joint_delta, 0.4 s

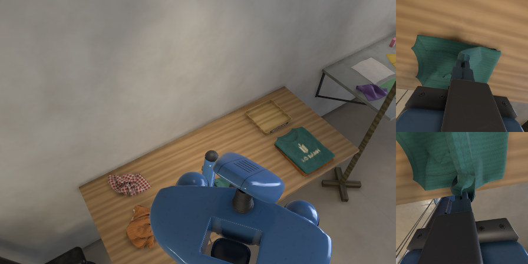R joints -50 8 108 0 -110 0, 347 98 983, 7 8 -99, 76 -64 1, 3. L joints 6 11 104 -4 -111 42, 499 278 982, 7 8 -99, 76 -64 0, 6. Torso joints 787. Base. Camera -567 -65 2741, 60 23 -77, 32 -95 -3

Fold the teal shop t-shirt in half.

R503499501502500498501 L498501498499500502498 B488510500
